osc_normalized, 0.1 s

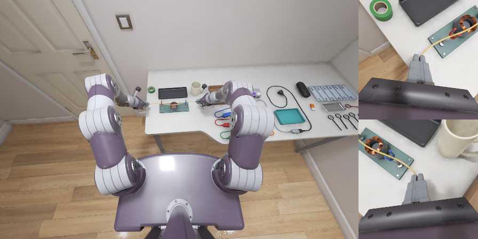R 588 -146 79, 41 46 -79, 75 -66 0, 2. L 570 230 78, 44 -40 -80, -66 -75 1, 2. Camera 10 0 861, 48 -1 -88, -1 -100 0

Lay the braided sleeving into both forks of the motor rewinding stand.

[0.001, 0.001, -0.003, 0.000, 0.000, 0.000, 1.00, -0.003, -0.002, -0.003, 0.000, 0.000, 0.000, 1.00]
